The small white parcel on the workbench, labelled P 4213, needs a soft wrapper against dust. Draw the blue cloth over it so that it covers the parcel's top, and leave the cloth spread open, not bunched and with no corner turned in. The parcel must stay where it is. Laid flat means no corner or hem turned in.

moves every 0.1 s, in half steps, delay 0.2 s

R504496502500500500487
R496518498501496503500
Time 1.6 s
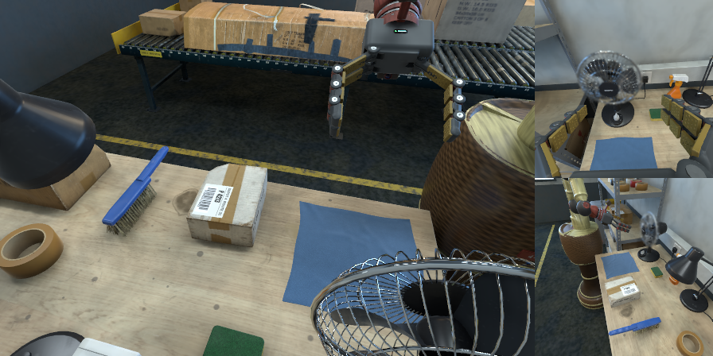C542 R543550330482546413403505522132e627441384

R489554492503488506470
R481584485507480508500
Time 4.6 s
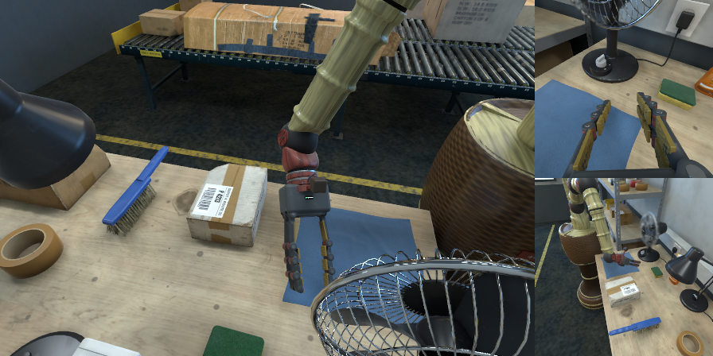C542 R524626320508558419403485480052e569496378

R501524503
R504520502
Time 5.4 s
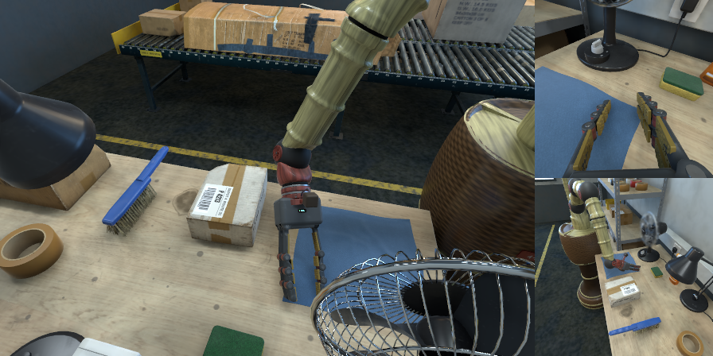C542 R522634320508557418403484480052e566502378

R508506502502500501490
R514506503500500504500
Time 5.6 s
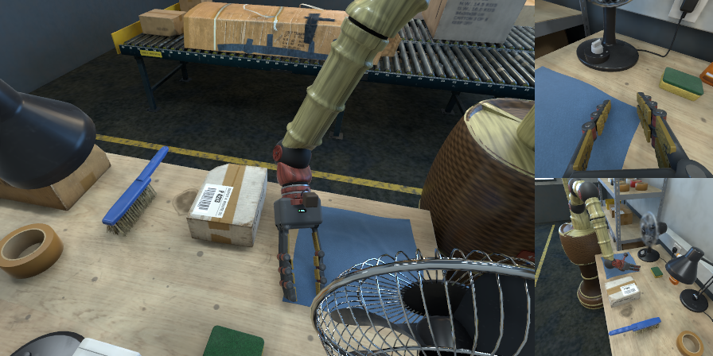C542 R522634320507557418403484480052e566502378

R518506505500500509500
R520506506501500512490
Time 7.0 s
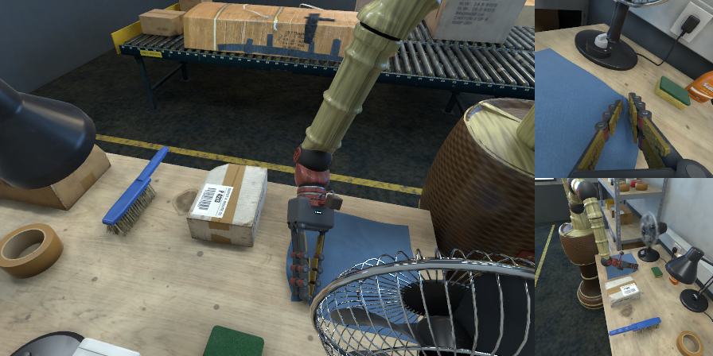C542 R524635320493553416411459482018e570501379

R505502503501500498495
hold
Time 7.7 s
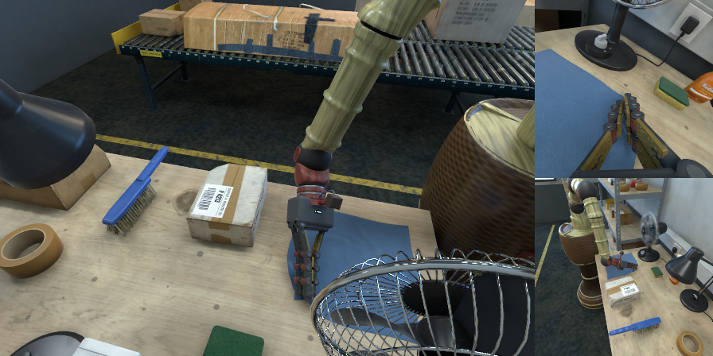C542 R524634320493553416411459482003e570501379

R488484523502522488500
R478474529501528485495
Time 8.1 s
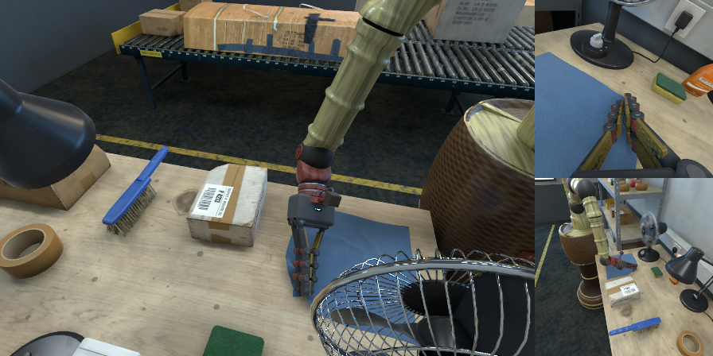C542 R522633323487554417407464491003e571497381

R467450537500530479500
R461442540498528478500
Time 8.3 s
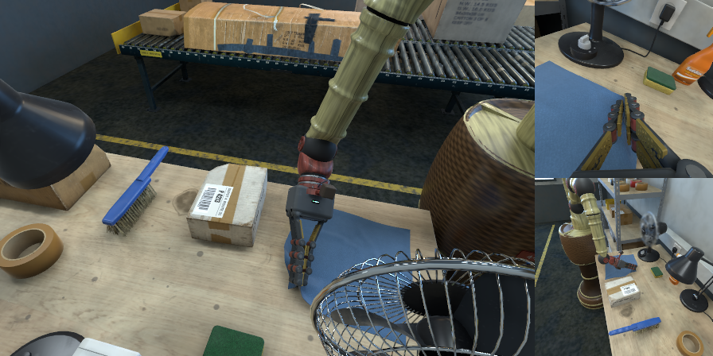C542 R519629326481555419405470502002e574493382

R460436542496524478500
R465442540495526479500
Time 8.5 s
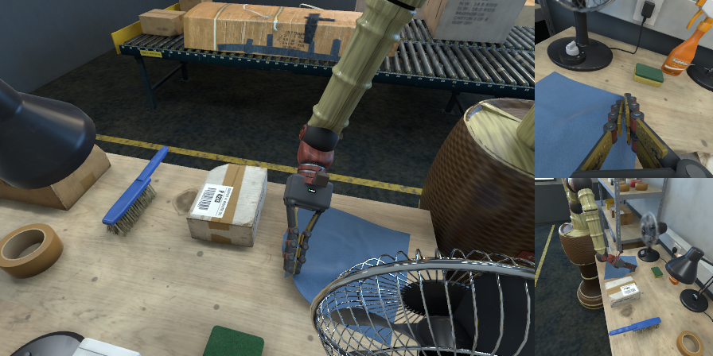C542 R514624330476557421403478513002e576488384

R472452540495530484500
R484466535495532488500
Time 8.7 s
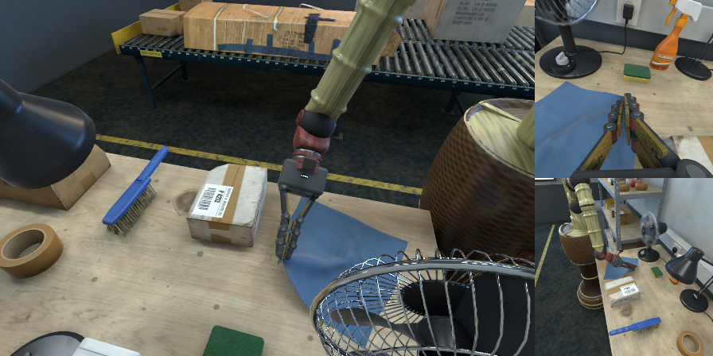C542 R510617335474558423403486522002e577483386

R492476532494534490500
R495482531494534490500
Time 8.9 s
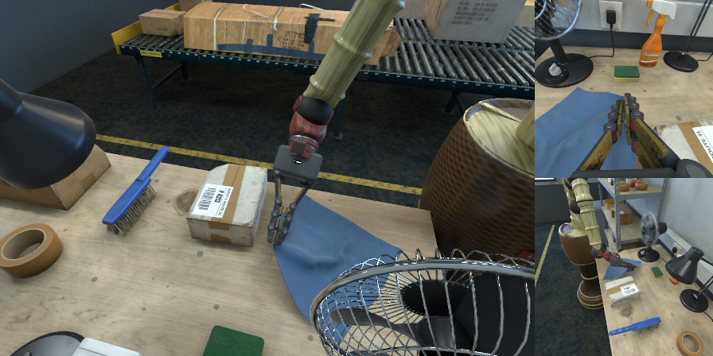C542 R507613339468558425406492534002e580480387

R492484532496534491500
R491484529497532494500
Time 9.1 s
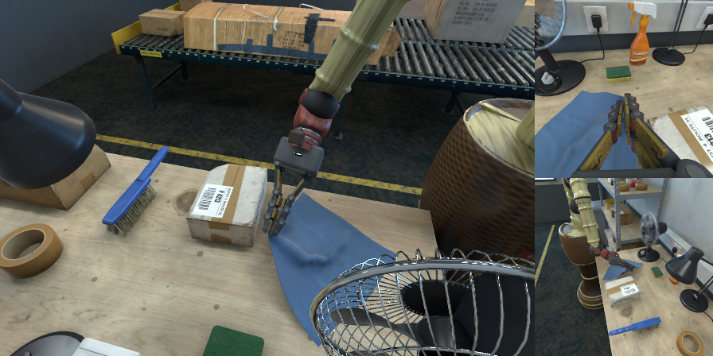C542 R506611342461558428411497546002e582477388

R496486525497526494500
R500490513497516496500
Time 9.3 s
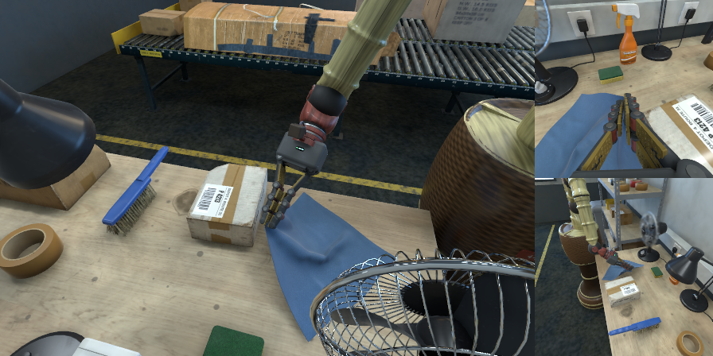C542 R505609346454558433417500556002e584475388

hold
R502496501
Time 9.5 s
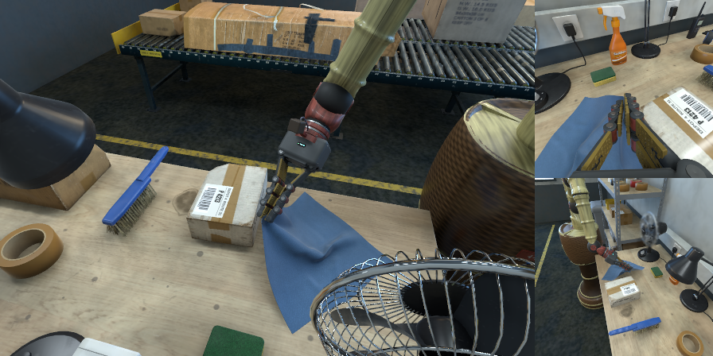C542 R504608348450558436423503563002e586474388

hold
hold
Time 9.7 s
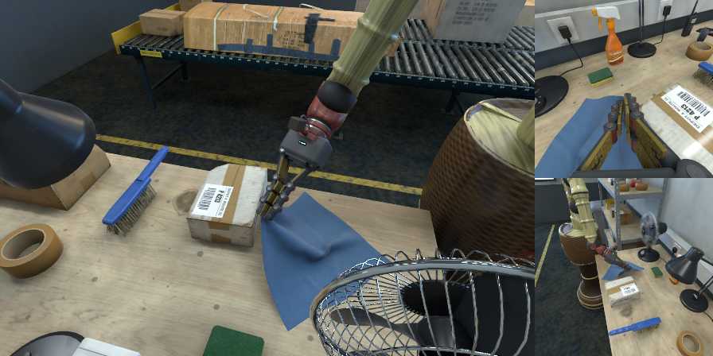C542 R504608348449558437423503564002e586474388

hold
R484494521497508496500
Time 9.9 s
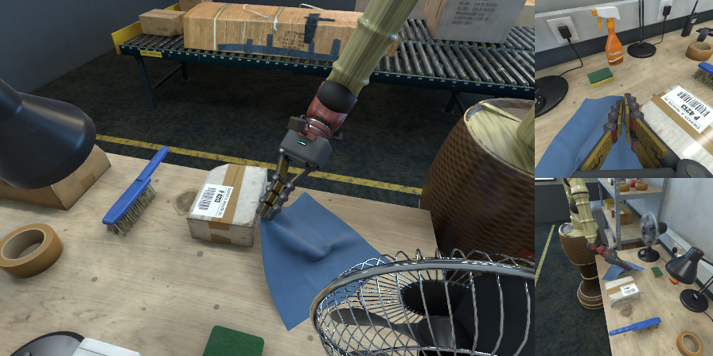C542 R504608348449558437423503564002e586474388

R463492544496516495500
R452492556494520494500
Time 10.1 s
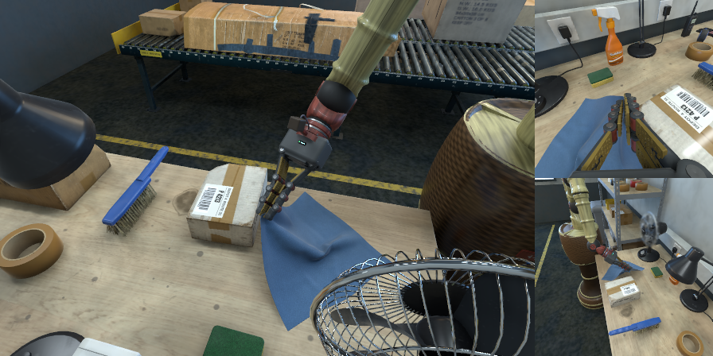C542 R503608350448559438425504566002e586474388

R449492561492524494500
R447490562492526494500
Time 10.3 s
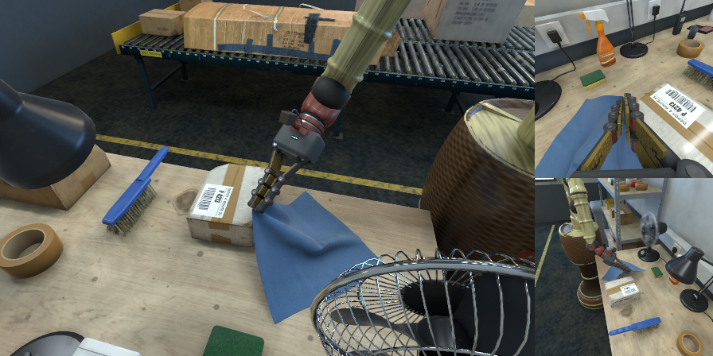C542 R497608355445558440430507571002e584475391

R448490563494524494500
R446492560496520498500
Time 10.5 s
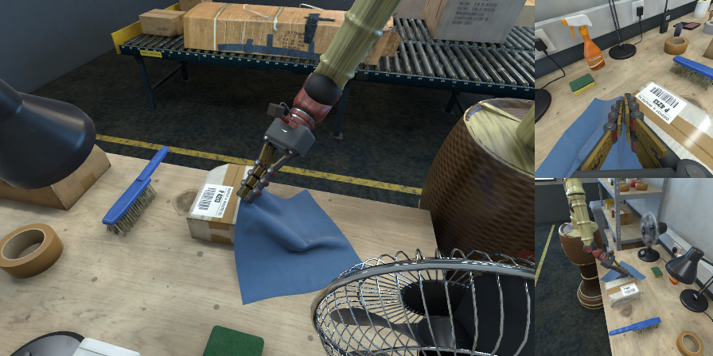C542 R491607362442558443437512577002e583476393

R441494557498514499500
R438498553502510501500
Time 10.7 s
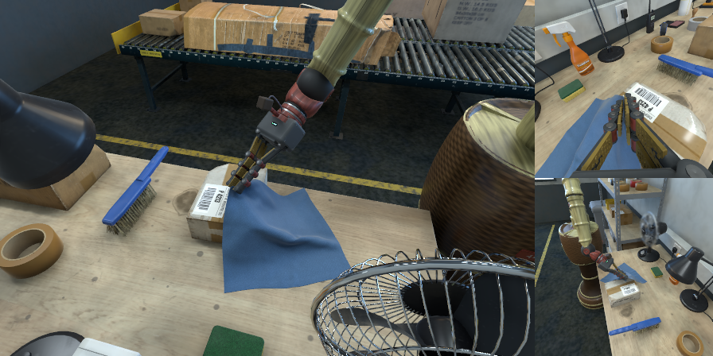C542 R485607369438558447443514581002e582477396

R438500553505506503500
R443504556507502504500
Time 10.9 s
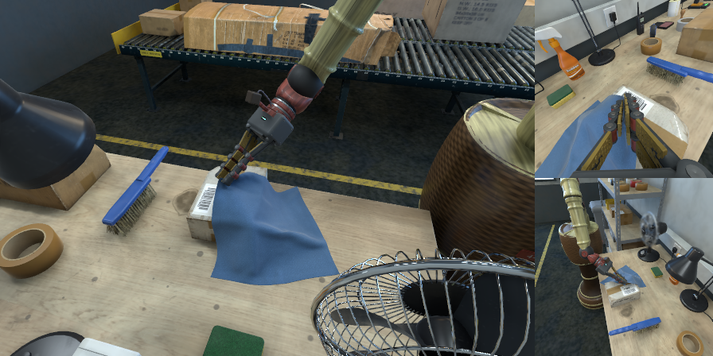C542 R477607374437558449446514583002e580480398

R451504562506500506500
R459508564506498506500
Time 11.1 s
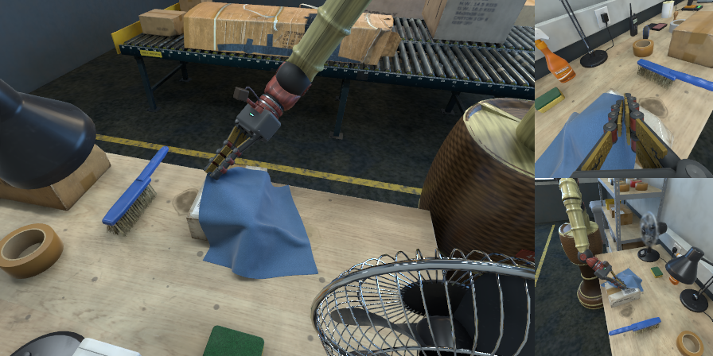C542 R471608380436559451446511583002e577483401

R464508567504498505500
R469508563504496505500
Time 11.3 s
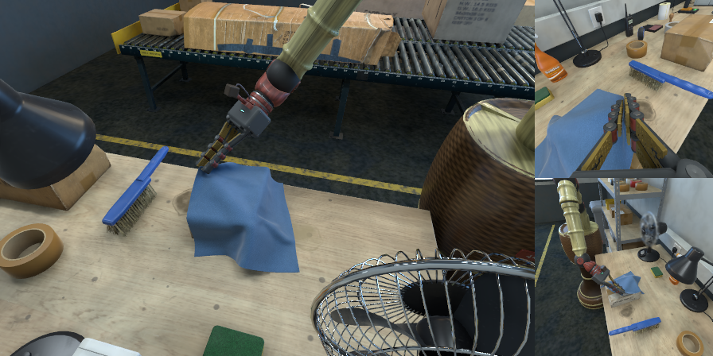C542 R466609387435559451445508583002e575487404

R471506559505496503500
R474504550505498503500
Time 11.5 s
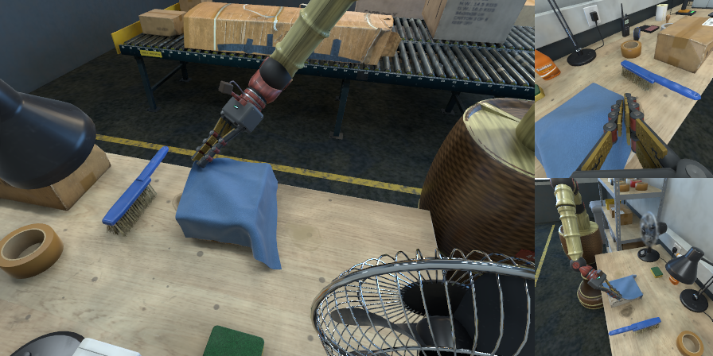C542 R462610394436558451443507582002e573490408

R479502541
R491500522
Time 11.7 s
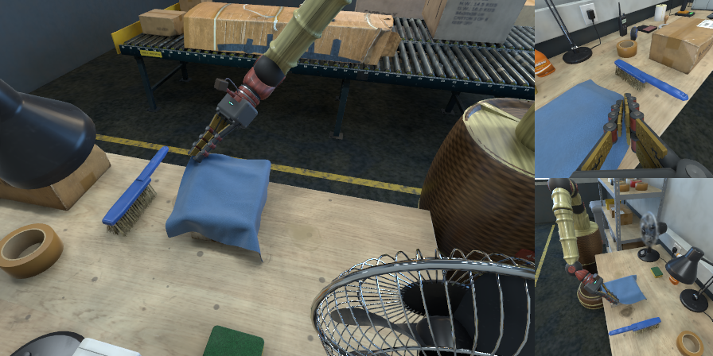C542 R458611400436559451442505581002e572494411

R498498508502500501500
hold
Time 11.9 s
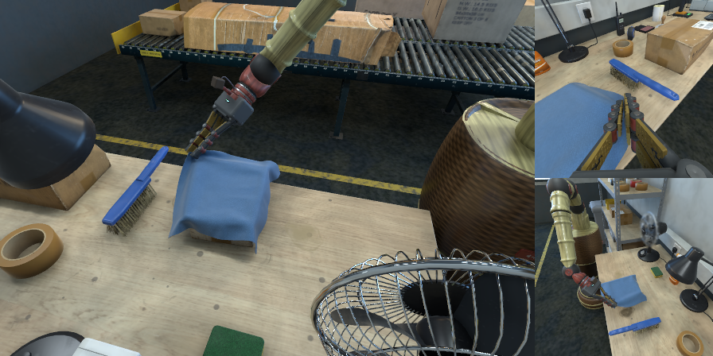C542 R457612403436559451442504581002e571495413

hold
hold
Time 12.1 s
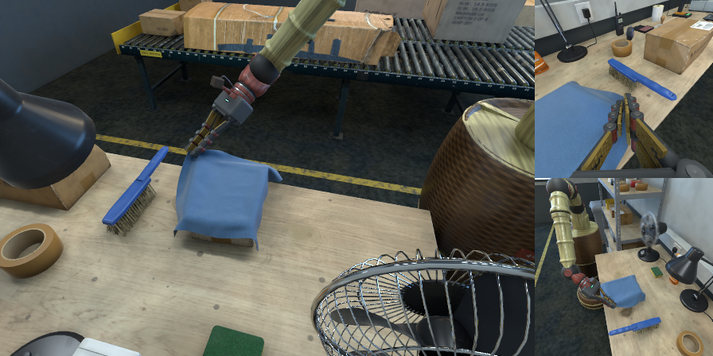C542 R457612403436559451442504581002e571495413

hold
hold
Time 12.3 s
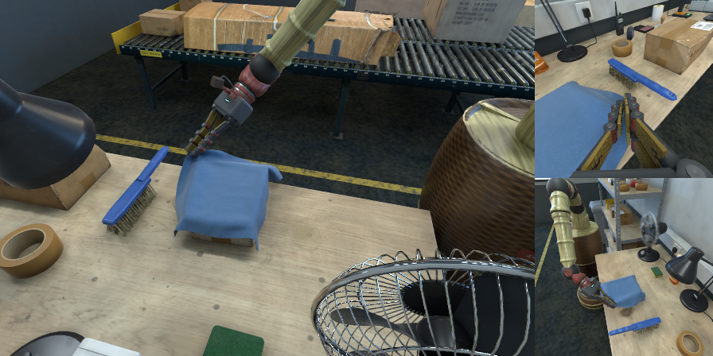C542 R457612403436559451442504581002e571495413

R504496497
hold
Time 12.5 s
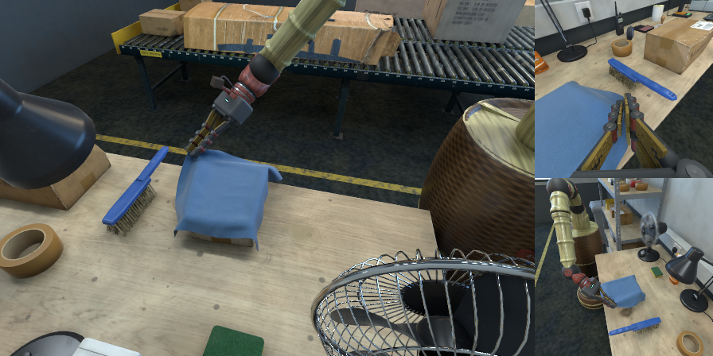C542 R457612403436559451442504581002e571495413

hold
hold
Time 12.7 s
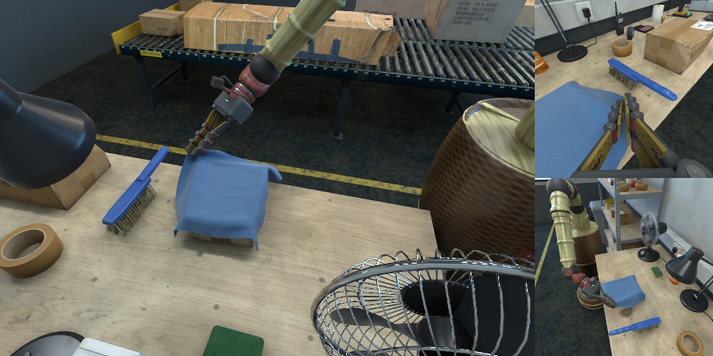C542 R457612403436559451442504581002e571495412

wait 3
R503494499499500502538
R503492499499500502540
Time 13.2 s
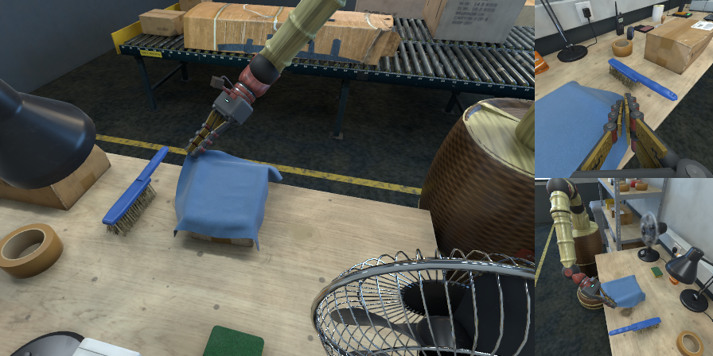C542 R457612403436559451442504581002e571495412

R503490499500500500540
R502486501500500500540
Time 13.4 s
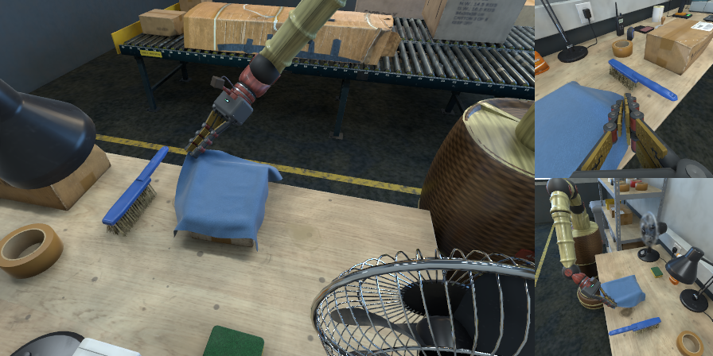C542 R457611402435558451442504581002e571495413

R503474499500500500540
R504460500500500500540
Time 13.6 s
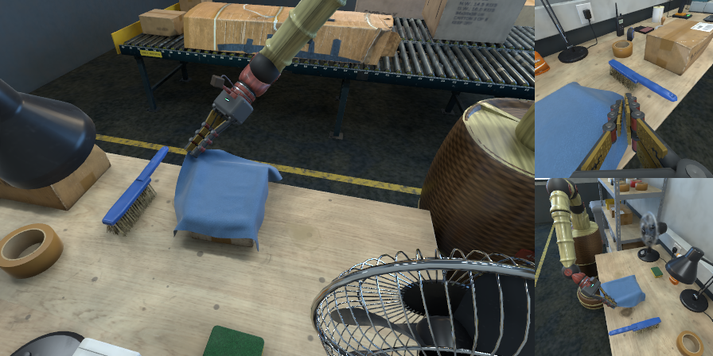C542 R457610403435559451442504581008e572494412

R505442498500500500540
R509432496500502500540
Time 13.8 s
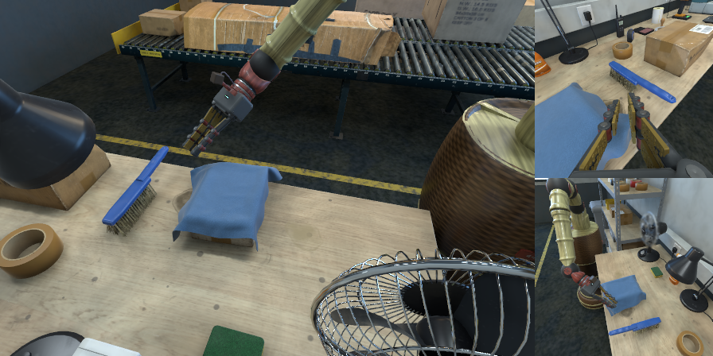C542 R457607402435559451442504581024e573492412

R525430486502504501540
R545436474502508501540
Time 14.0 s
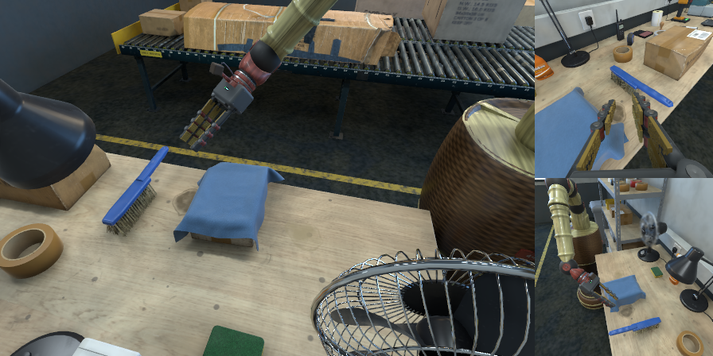C542 R457600402435559452442504582042e575486411

R564450459500512500540
R575464452500514500540
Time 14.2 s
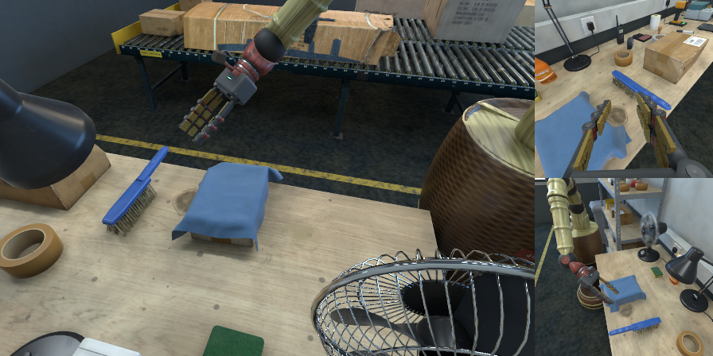C542 R462593400433559454445503583060e580479408

R582472448502514501540
R581474450502514501532e552446457
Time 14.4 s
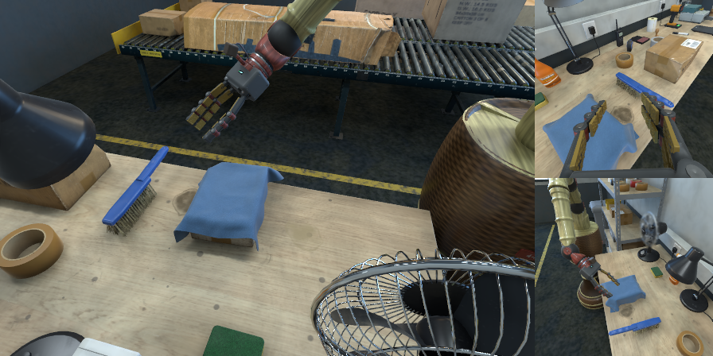C542 R470589395431559458450502586078e587471403

R583474451500514500500e554450458
R583474451500514500500e558452458
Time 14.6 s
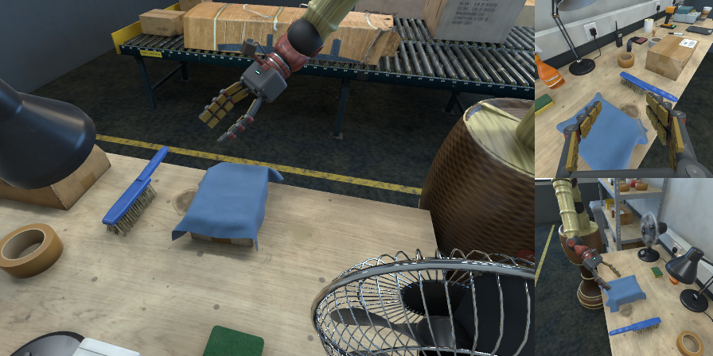C542 R479586389428558463455501589095e594465399

R582476453501514498500
R576474454503514499500
